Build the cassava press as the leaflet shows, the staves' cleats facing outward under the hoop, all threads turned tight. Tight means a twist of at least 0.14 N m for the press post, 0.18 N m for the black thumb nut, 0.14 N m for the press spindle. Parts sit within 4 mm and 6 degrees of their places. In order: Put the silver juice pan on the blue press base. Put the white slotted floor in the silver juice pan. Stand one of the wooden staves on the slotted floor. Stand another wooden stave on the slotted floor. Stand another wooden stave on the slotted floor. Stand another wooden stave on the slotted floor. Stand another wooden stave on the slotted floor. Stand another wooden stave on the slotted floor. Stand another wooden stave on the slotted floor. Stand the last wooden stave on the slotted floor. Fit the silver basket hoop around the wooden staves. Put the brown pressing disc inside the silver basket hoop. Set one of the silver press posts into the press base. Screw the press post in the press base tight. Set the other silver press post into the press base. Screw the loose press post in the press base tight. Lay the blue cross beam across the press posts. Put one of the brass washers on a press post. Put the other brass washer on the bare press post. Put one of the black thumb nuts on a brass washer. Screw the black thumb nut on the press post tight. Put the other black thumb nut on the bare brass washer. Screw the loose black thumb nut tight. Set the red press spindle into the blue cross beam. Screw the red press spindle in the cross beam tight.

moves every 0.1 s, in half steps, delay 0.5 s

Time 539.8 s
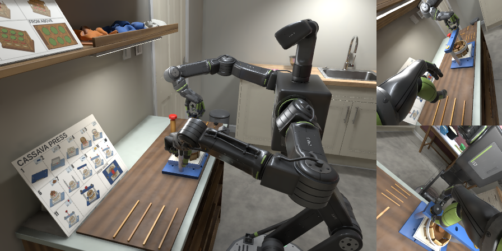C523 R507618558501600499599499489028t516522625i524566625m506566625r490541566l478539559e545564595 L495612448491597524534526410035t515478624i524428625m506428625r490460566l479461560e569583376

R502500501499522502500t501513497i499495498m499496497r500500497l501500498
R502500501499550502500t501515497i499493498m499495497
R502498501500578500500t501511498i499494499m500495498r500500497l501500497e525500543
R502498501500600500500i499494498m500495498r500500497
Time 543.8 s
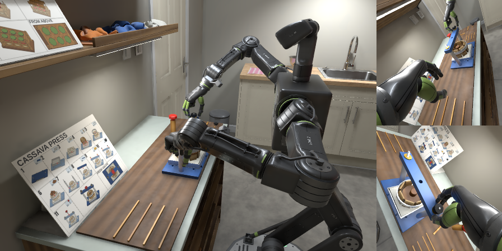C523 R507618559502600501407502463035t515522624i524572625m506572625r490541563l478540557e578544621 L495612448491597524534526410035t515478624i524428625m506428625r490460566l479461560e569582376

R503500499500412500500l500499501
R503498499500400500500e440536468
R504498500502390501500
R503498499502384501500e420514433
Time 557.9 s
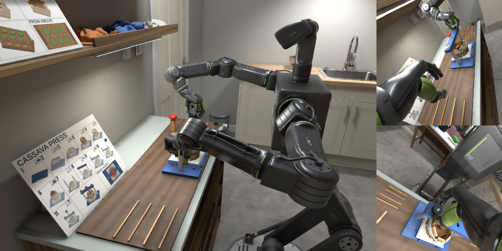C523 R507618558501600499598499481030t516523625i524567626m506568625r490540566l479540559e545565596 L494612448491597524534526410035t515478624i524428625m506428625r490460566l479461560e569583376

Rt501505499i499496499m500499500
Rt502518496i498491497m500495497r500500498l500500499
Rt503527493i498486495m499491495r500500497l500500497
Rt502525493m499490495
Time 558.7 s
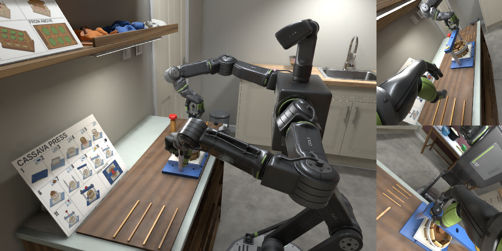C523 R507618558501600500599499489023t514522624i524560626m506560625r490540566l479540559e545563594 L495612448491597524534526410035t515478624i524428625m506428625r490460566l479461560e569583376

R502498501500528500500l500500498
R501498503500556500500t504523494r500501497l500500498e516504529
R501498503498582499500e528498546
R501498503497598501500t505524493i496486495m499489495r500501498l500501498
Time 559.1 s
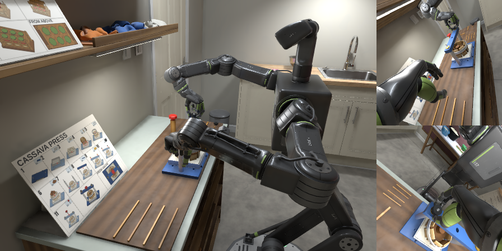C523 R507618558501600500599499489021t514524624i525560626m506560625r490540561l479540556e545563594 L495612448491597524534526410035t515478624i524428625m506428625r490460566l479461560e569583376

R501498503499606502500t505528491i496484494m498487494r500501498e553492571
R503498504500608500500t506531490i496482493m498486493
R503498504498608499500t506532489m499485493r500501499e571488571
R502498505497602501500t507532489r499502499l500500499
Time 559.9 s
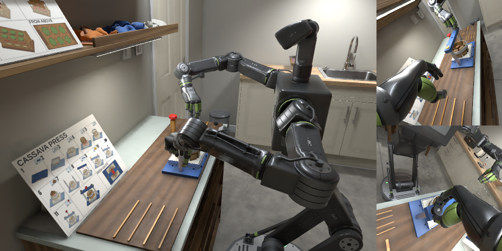C523 R507618558501600501539500408020t512524624i525558626m505560625r490541556l478542552e557563611 L495612448491597524534526410035t515478624i524428625m506428625r490460566l479461560e569583376

R504496505500554500500t510531489i495482492
R504496505500556500500
R506498505500556500500t512530489i494481491
R507496504499554502500e522458493
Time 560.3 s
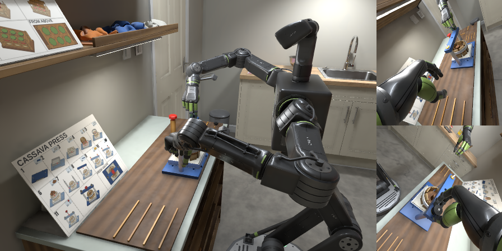C523 R506618558501600499483499401020t511525624i526558626m506561625r490543556l478542551e569559621 L495612448491597524534526410035t515478624i524428625m506428625r490460566l479461560e569582376

R507496504500554500500e515466492
R505496503500556500500t512529490i494479491m501484492e508470489
R505498503502556501500e502474488
R508498502503556499500e496488491
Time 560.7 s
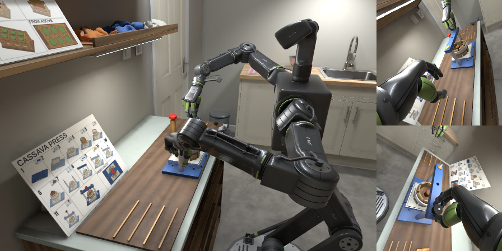C523 R506618558501600499445500416018t511527624i527559626m504560625r490543556l478542551e576553623 L495612448491597524534526410035t515478624i524428625m506428625r490460566l479461560e569583376

R508498502501556498500e489500494
R505498503501552498500t513528490i492479491m500482491e484502492
R505498503500538500500
R505498503502526501500t515528490i493479490
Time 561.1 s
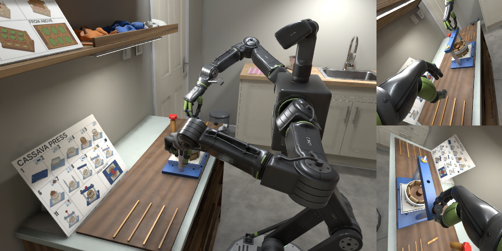C523 R506618559501600499417500444018t511527624i527559626m505560625r490543556l478542551e579546622 L495612448491597524534526410035t515478624i524428625m506428625r490460566l479461560e569583376

R506498505502522501500t516529490i494479491
R503498504500498500500i497479491m500483492
Rt514530489i503480493m499483492
Ri499478491m499484492
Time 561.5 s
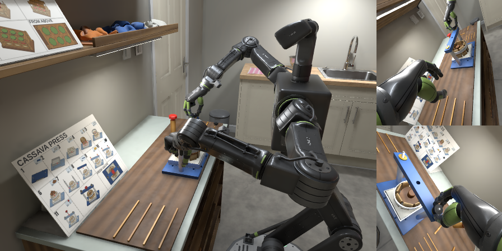C523 R506618559501600499402501478018t510527624i526559626m506562625r490543556l478542551e578545621 L494612448491597524534526410035t515478624i524428625m506428625r490460566l479461560e569582376

Rt509530489i494476489m499488494
hold
R504498497500500500500t508530489i499477490
hold
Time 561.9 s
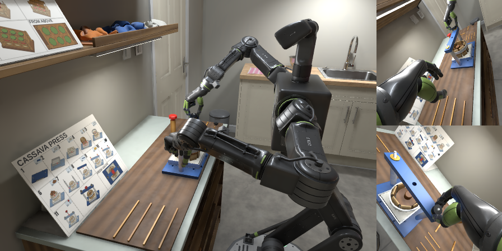C523 R505618559500600499401500484019t515525624i524561626m507559625r490543556l478542551e577545620 L494612448491597524534526410035t515478624i524428625m506428625r490460566l479461560e569583376

Ri503478492
hold
Rt507531489i501478491
Ri495477490m499490495
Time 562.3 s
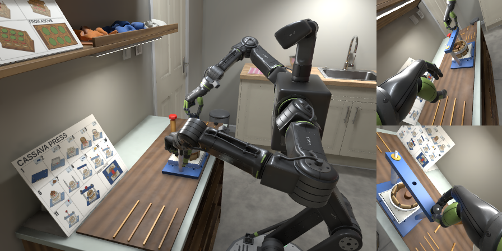C523 R505618559500600499401500483019t515525624i518561626m506557624r490543556l478542551e577545620 L495612448491597524534526410035t515478624i524428625m506428625r490460566l479461560e569583376

hold
hold
R502498501t507531489i504478491
hold
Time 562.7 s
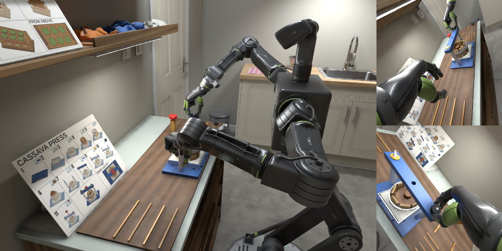C523 R505618560500600499401500484018t517525624i525561627m506556624r490543556l478542551e577545621 L495612448491597524534526410035t515478624i524428625m506428625r490460566l479461560e569583376

Rt505531489
hold
Ri493478490m500495497
hold
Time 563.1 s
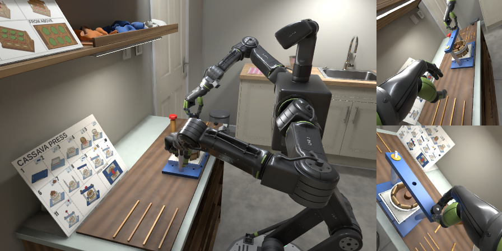C523 R505618559500600499401500483019t515525624i516561626m505556624r490543556l478542551e577545620 L495612448491597524534526410035t515478624i524428625m506428625r490460566l479461560e569583376

R506498492t501523493i495484494m500497499
R507498490t501507499i501495499m500498500
R509498487500496500500t501498500i502500500m500500499
Rt501496500i502503499m500502499
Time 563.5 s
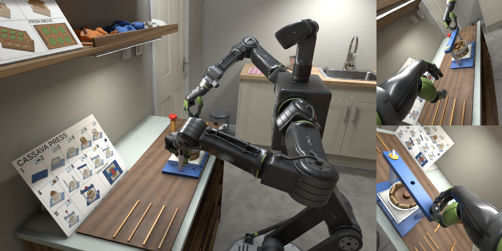C523 R505618561500600499401500484017t518525625i527560626m505553622r490543556l478542551e577545621 L495612448491597524534526410035t515478624i524428625m506428625r490460566l479461560e569582376

Rt501495499i501505499m500505499
Rt499491500i500514499m501516501r500499502l500499501
Rt498495500i498511499m501517501r500498506l501498506
Rt498501500i497506499m501516501r500498504l501499504
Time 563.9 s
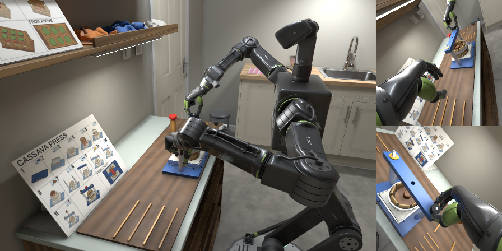C523 R505618560500600499401500484019t517524625i526562627m505555623r490543556l478542551e577545621 L495612448491597524534526410035t515478624i524428625m506428625r490460566l479461560e569582376

Ri497500500m500505501r500499507l501498504
Rt499504500m500498501r500499505l501499503
Rr500499505
R504500502i500499500r500500502
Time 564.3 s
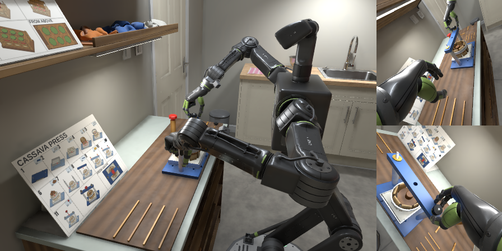C523 R506618558500600498401500483036t517517624i527571626m506567624r490542557l478541551e577545620 L495612448491597524534526410035t515478624i524428625m506428625r490460566l479461560e569583376

Rr500500501l500500502
R503498504
R503498504
hold
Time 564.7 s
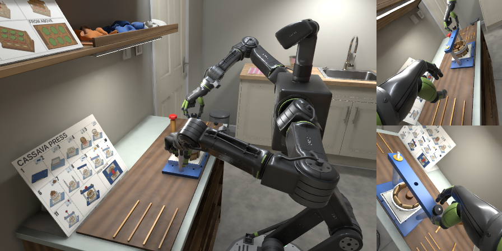C523 R506618558500600499402500482038t515520624i524574625m506574625r490540565l479539558e577545620 L495612448491597524534526410035t515478624i524428625m506428625r490460566l479461560e568582376

Rt500499500i500501500m500501500
R502488501t500498500i500502500m500502500
R502470501t500499500i500501500m500501500
R509454514t500498500i500502500m500501500
R517448532500498500500t500499500i500501500m500501500
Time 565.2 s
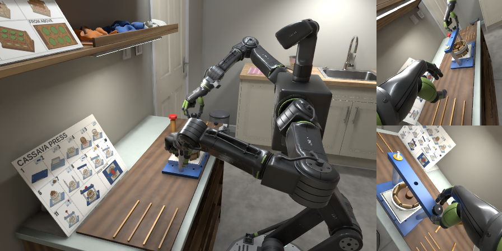C523 R506618559500600499402500482037t515521624i524573625m506573625r490540566l479539559e577545621 L495612448491597524534526410035t515478624i524428625m506428625r490460566l479461560e569582376

R527452557
R536460582500496500500e581518543
R542470597e588542548
R543474599500496500500e586560547
